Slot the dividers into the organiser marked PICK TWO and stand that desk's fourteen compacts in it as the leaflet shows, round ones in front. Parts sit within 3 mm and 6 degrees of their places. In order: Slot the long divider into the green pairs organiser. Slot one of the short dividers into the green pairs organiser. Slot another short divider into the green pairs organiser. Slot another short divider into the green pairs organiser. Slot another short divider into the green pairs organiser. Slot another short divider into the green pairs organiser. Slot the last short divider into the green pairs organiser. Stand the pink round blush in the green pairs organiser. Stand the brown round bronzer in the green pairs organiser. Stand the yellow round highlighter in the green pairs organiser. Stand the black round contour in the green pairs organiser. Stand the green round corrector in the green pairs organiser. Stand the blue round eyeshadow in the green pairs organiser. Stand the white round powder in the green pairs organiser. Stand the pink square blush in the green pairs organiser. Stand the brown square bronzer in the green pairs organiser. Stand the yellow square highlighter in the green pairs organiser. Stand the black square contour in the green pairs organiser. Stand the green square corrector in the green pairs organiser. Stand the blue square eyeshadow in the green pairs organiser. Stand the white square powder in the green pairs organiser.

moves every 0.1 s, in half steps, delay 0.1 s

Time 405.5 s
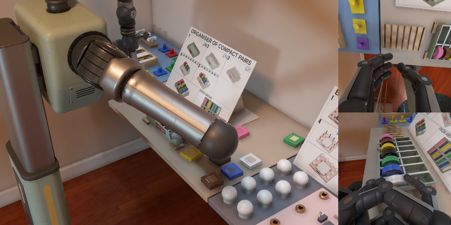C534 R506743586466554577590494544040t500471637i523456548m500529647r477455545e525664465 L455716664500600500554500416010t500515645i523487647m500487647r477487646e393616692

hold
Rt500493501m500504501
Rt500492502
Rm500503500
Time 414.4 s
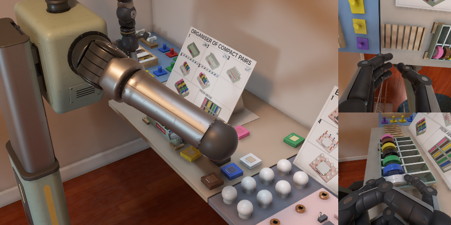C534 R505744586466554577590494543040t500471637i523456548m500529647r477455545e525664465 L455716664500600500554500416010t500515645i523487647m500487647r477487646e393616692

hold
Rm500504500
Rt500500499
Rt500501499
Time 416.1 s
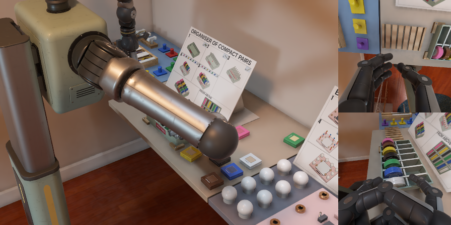C534 R506739585467554577590494543059t500464640i523456548m500541646r477455545e525661463 L455716664500600500554500416010t500515645i523487647m500487647r477487646e393616692

R511486479
R515488476
R511492479
R507494485
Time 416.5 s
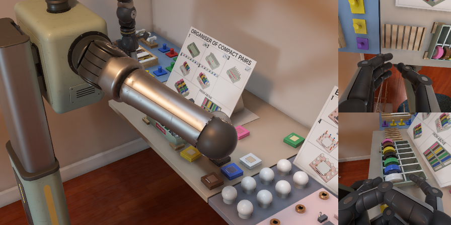C534 R508736581466554577590494543059t500464640i523456548m500541646r477455545e523658459 L455716664500600500554500416010t500515645i523487647m500487647r477487646e393616692

R503496492
hold
hold
hold
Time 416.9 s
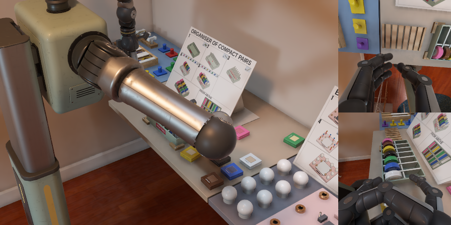C534 R509735579466554577590494543059t500464640i523456548m500541646r477455545e523657458 L455716664500600500554500416010t500515645i523487647m500487647r477487646e393616692

hold
Rt500486503m500490500
hold
hold
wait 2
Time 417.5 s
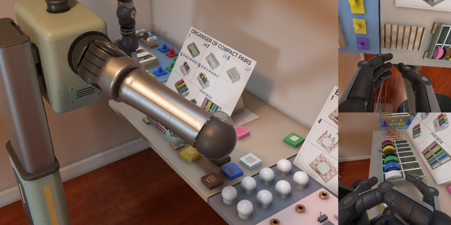C534 R509735579466554577590494543063t500452643i523456548m500532646r477455545e523657458 L455716663500600500554500416010t500515645i523487647m500487647r477487646e393616692

Rt500499500
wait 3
R504498500504492493500
R512500503508484486500
R522500507515472476500e518496523
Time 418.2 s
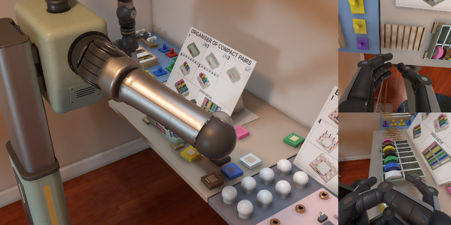C534 R510735579466554577589492545063t500450643i523456548m500531646r477455545e523657458 L455716663500600500554500416010t500515645i523487647m500487647r477487646e393616692

R528500508520462468500
R534500509522458464500
R531500510521458463500
R531500510521456463500
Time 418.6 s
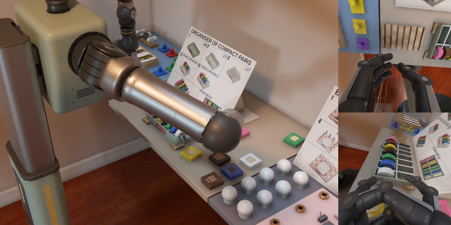C534 R516736581458552574571467563063t500450643i523456548m500531646r477455545e527657464 L455716664500600500554500416010t500515645i523487647m500487647r477487646e393616692

R531498510521456463500
R533498511522456464500
R531500510522458464500
R531500510523456463500
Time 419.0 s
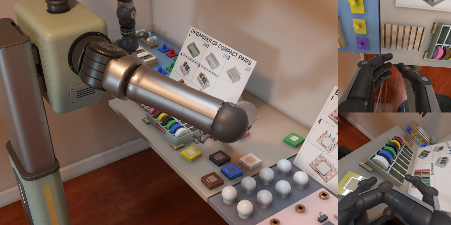C534 R523736583448553568535441573063t500450643i523456548m500531646r477455545e532656473 L455716663500600500554500416010t500515645i523487647m500487647r477487646e393616692

R530500509521456463500e527474559
R531498510521456463500
R531498510522458462500
R531498510522458462500
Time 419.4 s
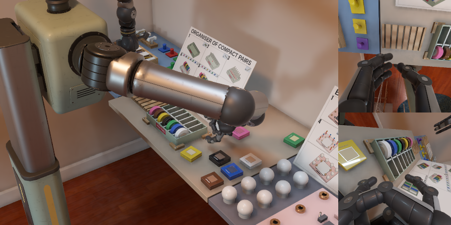C534 R530736585442557559494425566063t500450643i523456548m500531646r477455545e537651485 L455716664500600500554500416010t500515645i523487647m500487647r477487646e393616692

R531498510521456463500
R531498510522456464500
R531500510523456463500
R530500509521458463500
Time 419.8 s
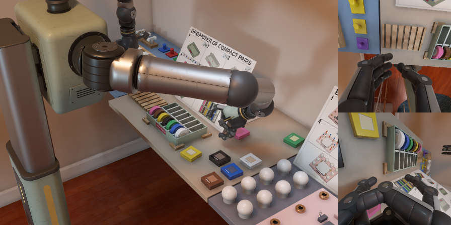C534 R537736588441563550454423543063t500450643i523456548m500531646r477455545e541645496 L455716664500600500554500416010t500515645i523487647m500487647r477487646e393616692

R530498509521458463500
R530498509522456462500
R530498509522456462500
R530498509521458463500
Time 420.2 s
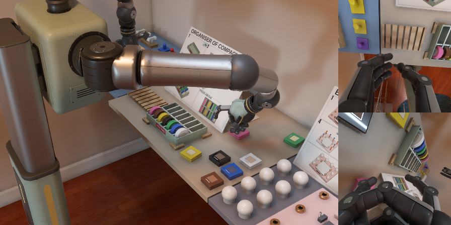C534 R544737590445571543425435511063t500450643i523456548m500531646r477455545e542639506 L455716664500600500554500416010t500515645i523487647m500487647r477487646e393616692

R530498509522458464500
R530498509522456464500e498494529
R530498509521458463500e499502521
R528500508521458463500e499500516
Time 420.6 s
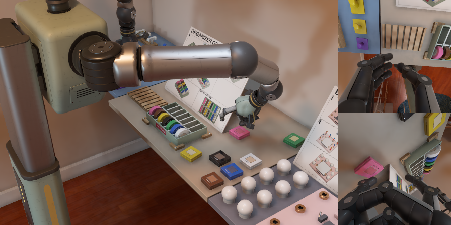C534 R551737592452579539413459475063t500450643i523456548m500531646r477455545e542635512 L455716664500600500554500416010t500515645i523487647m500487647r477487646e393616692

R526498507522458464500e499502509
R520498505518468471500
R515500502513478480500
R509500501507486488500
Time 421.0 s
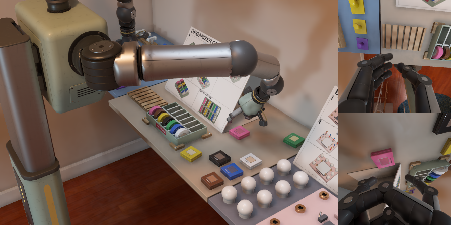C534 R557737594461584538417486446063t500450643i523456548m500531646r477455545e542634513 L455716664500600500554500416010t500515645i523487647m500487647r477487646e393616692

R504498500503492495500
hold
R498498499501500498500
hold
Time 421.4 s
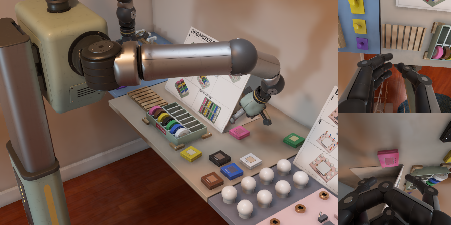C534 R559737595462584539421493439063t500450643i523456548m500531646r477455545e542634514 L455716664500600500554500416010t500515645i523487647m500487647r477487646e393616692

hold
hold
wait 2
R500506496
R504514490
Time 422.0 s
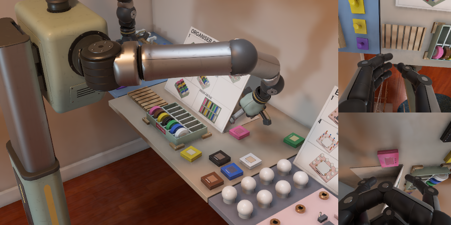C534 R559737595463584539421493439063t500450643i523456548m500531646r477455545e542634514 L455716664500600500554500416010t500515645i523487647m500487647r477487646e393616692

R507526485
R511536483e499534509
R510544485e497540512
R506544487e499538516
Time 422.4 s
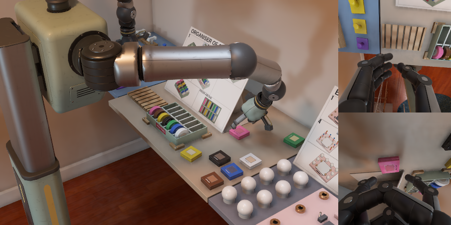C534 R561743592463584539421493439063t500450643i523456548m500531646r477455545e542638514 L455716664500600500554500416010t500515645i523487647m500487647r477487646e393616692

R503534492
R499528494
R499518497
R498512499
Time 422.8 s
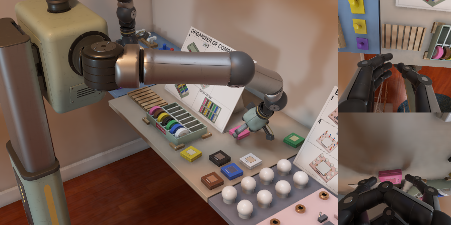C534 R562751591463584539421493439063t500450643i523456548m500531646r477455545e541644516 L455716664500600500554500416010t500515645i523487647m500487647r477487646e393616692

hold
R498502499t500501499
Rt500500498
hold
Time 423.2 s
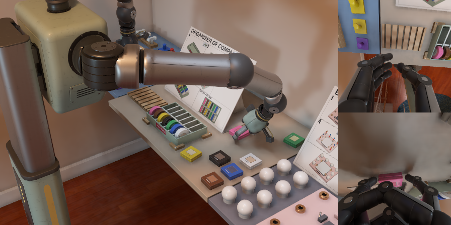C534 R562753591463584539421494439063t500451643i523456548m500531646r477455545e541645517 L455716664500600500554500416010t500515645i523487647m500487647r477487646e393616692

Rt500500499
hold
Rt500501499
hold
Rt500501501m500491501
Rt500506500
Rt500510499m500491501
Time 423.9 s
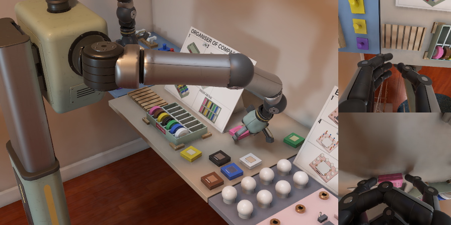C534 R562753591463584539421493439061t500451640i523456548m500530647r477455545e541645517 L455716664500600500554500416010t500515645i523487647m500487647r477487646e393616692

Rt500510499m500490499
Rt500509499m500488498
Rt500509499
hold
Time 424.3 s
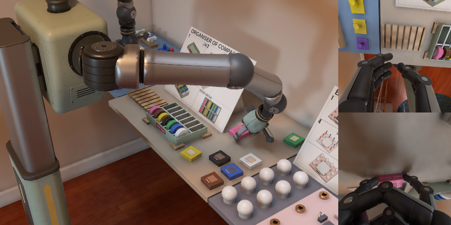C534 R562753591463584539421493439051t500456640i523456548m500525648r477455545e541645517 L455716664500600500554500416010t500515645i523487647m500487647r477487646e393616692

Rt500508499
hold
Rt500507498
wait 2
R505480489497504505500
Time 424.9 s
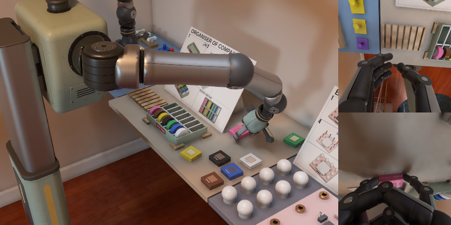C534 R562753591463584539421493439051t500457640i523456548m500525649r477455545e541645517 L455716664500600500554500416010t500515645i523487647m500487647r477487646e393616692

R508460479493512512500
R506450475486526519500
R497454475479538529500
R491462480478542536500
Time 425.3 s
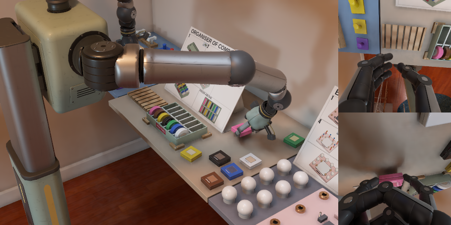C534 R563747587460584538416483448050t500457639i523456548m500526649r477455545e541642515 L455716664500600500554500416010t500515645i523487647m500487647r477487646e393616692

R484472488477542537500
R478480491477544537500
R474484493475544536500
R472488492475542536500
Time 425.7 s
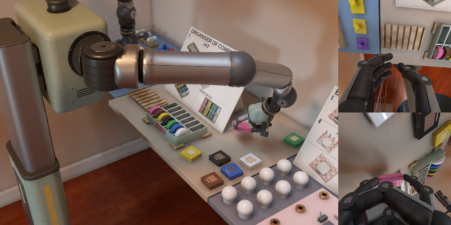C534 R560740585451578538413454482050t500457639i523456548m500526649r477455545e542642513 L455716664500600500554500416010t500515645i523487647m500487647r477487646e393616692

R474488493477542537500
R474488493477544537500
R474488493477544537500
R474488493477542537500
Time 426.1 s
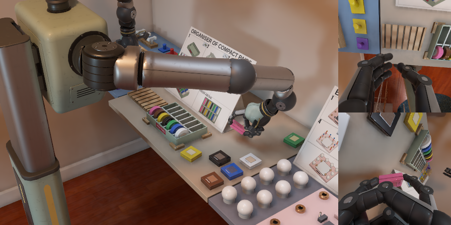C534 R555738583443571542430432520050t500457639i523456548m500526649r477455545e541647510 L455716664500600500554500416010t500515645i523487647m500487647r477487646e393616692

R474488493477542537500
R472488492478544536500
R472488492478544536500
R472488492477542537500
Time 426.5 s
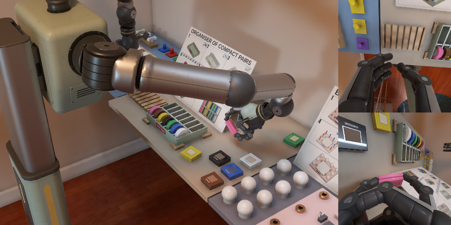C534 R549735582440563549462423552050t500457639i523456548m500525649r477455545e540652502 L455716664500600500554500416010t500515645i523487647m500487647r477487646e393616692

R471488494477542537500
R473488495475544536500
R474488493476544535500
R474488493478544536500
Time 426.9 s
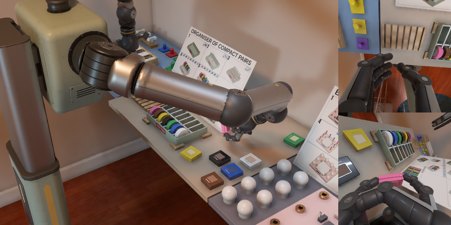C534 R544733581441556558504430572050t500457639i523456548m500525649r477455545e537659490 L455716664500600500554500416010t500515645i523487647m500487647r477487646e393616692

R474490493477544537500
R474490493477544537500
R474492496477544537500
R475492494478544536500e475514454
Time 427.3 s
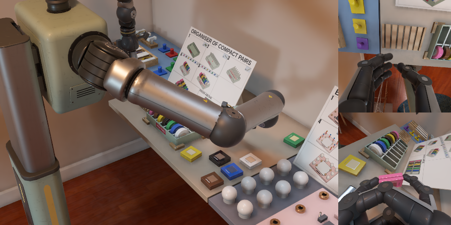C534 R539731580447553566545451575050t500457639i523456548m500526649r477455545e531665477 L455716663500600500554500416010t500515645i523487647m500487647r477487646e393616692

R477494495478544536500e475504454
R477496495479542534500e476504459
R482500496481536531500e479508470
R488502497485528524500
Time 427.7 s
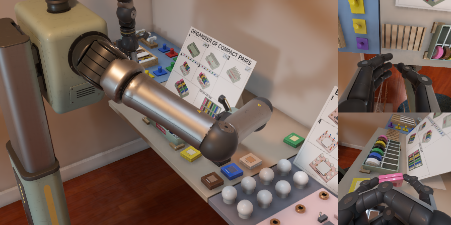C534 R534730579456552573576479561050t500457639i523456548m500526649r477455545e525667467 L455716663500600500554500416010t500515645i523487647m500487647r477487646e393616692

R494502499490518515500
R496502500496510507500
R497500498498504503500
R497500498498502503500
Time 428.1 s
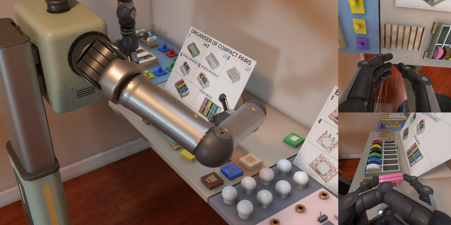C534 R533730579460553575586494550050t500457639i523456548m500526649r477455545e522668463 L455716664500600500554500416010t500515645i523487647m500487647r477487646e393616692

R498500499499504502500
hold
R498500499
hold
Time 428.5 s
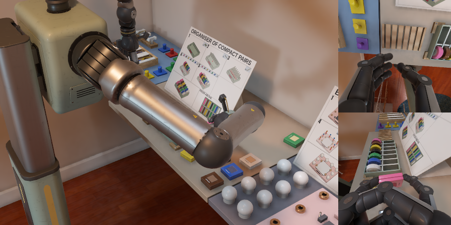C534 R533731579461553575588496548050t500457639i523456548m500526649r477455545e522668463 L455716663500600500554500416010t500515645i523487647m500487647r477487646e393616692

R498498499499500502500
R498498499
hold
hold
R488498516
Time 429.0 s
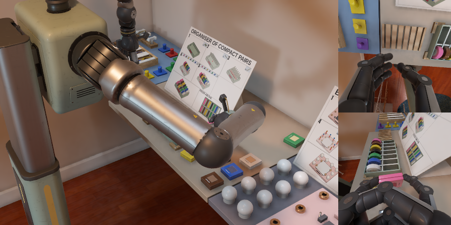C534 R533731579461553575588497548050t500457639i523456548m500526649r477455545e522668463 L455716664500600500554500416010t500515645i523487647m500487647r477487646e393616692

R476498535
R463500555
R456500567501502498500
R451500575
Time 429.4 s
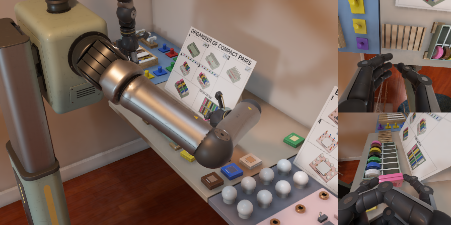C534 R529731586461553575588497548050t500457639i523456548m500526649r477455545e523671467 L455716663500600500554500416010t500515645i523487647m500487647r477487646e393616692

R451500575
R450498577502502501500
R451498575
R452500574e505526560
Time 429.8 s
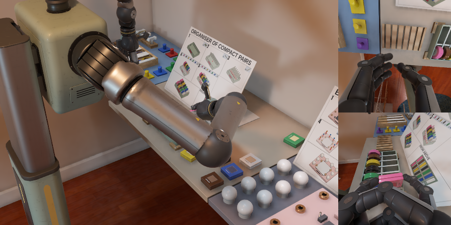C534 R518731603462552576588496547050t500457639i523456548m500526649r477455545e523679477 L455716664500600500554500416010t500515645i523487647m500487647r477487646e393616692

R456498571
R464498558501502498500
R474500538
R483500520
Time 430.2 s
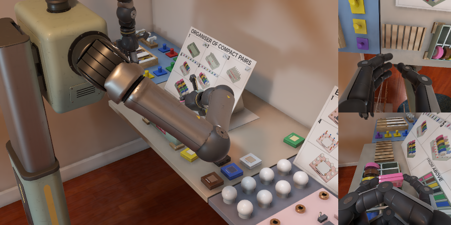C534 R509732618462552577589496546050t500457639i523456548m500526649r477455545e524685489 L455716664500600500554500416010t500515645i523487647m500487647r477487646e393616692

R490498508
hold
R498498499
hold
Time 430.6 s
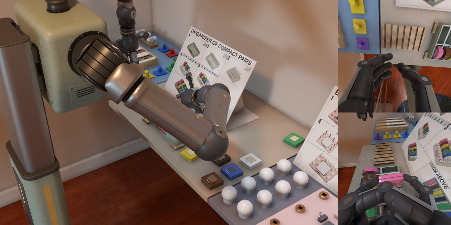C534 R506732621463552577589496546050t500457639i523456548m500526649r477455545e523686491 L455716664500600500554500416010t500515645i523487647m500487647r477487646e393616692

R498498499
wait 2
R492498509
R483496523
R475496536501500498500
